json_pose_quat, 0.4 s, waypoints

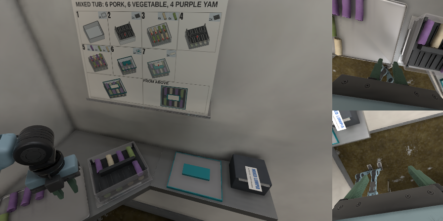R 329 -362 1023, 0 0 -100, 0 -100 0, 110. L 336 377 908, -1 0 -100, 68 -74 -1, 29. Base. Head 14 35. Camera 171 21 1386, 80 20 -57, 24 -97 0
{"right": {"position": [0.329, -0.362, 1.023], "rotation": [0.001, -1.000, 0.000, 0.000], "gripper": 0.110}, "left": {"position": [0.336, 0.377, 0.908], "rotation": [0.001, -0.932, -0.362, 0.004], "gripper": 0.029}, "base": [0.000, 0.000, 0.000], "head": [0.242, 0.610]}

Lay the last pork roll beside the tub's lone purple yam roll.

{"right": {"rotation": [0.000, -1.000, 0.000, 0.000]}, "left": {"position": [0.262, 0.444, 0.907], "rotation": [0.001, -0.934, -0.358, 0.004]}}
